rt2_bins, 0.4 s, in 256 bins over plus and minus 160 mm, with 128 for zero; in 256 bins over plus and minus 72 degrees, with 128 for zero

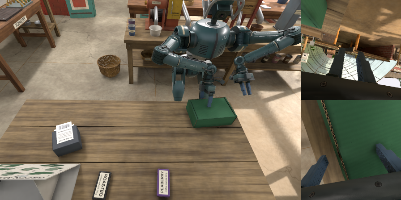R 446 -104 75, 39 1 -92, 92 4 39, 96. L 459 137 147, 87 3 -49, -6 100 -4, 24. Base. Camera 1101 -560 828, -67 11 -73, 11 99 5

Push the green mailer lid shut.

0 127 128 124 128 128 128 33 128 128 128 128 128 128 199 128 128 128
